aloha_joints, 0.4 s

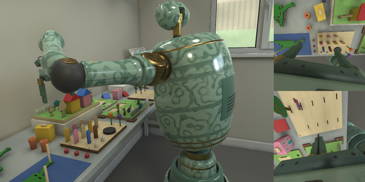R joints 109 48 -102 102 124 -99 -21, 519 -244 84, 0 0 -100, -97 -26 0, 3. L joints 131 84 -100 113 150 -135 80, 404 439 207, 0 0 -100, 0 -100 0, 110. Torso joints 241. Base. Camera -338 862 420, 61 -75 -25, -79 -62 -5
[2.290, 1.474, -1.743, 1.968, 2.625, -2.357, 1.394, 1.00, 1.909, 0.841, -1.777, 1.784, 2.158, -1.736, -0.370, 0.02, 0.241, 0.000, 0.000, 0.000]

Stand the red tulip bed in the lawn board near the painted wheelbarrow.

[2.290, 1.474, -1.743, 1.967, 2.625, -2.356, 1.393, 1.00, 1.920, 0.629, -1.784, 1.842, 2.156, -1.693, -0.124, 0.00, 0.241, 0.000, 0.000, 0.000]
